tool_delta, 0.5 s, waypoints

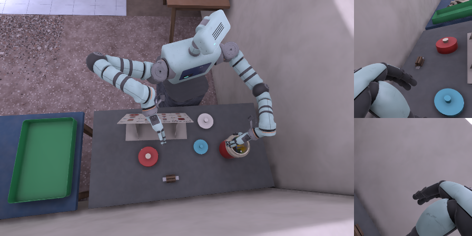R 0 778 185, 13 94 -31, 37 -34 -87, 81, tips 13 -10 103, 18 89 104, 3 90 105. L 406 934 206, -30 92 24, 67 2 74, 60, tips 13 -5 105, 20 -76 106, 5 -79 105. Base. Camera 1172, 9 94 32, 100 -10 0

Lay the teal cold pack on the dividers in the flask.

R499500500 L551436568499474496480t500492500i500509500m500513500 B500500500
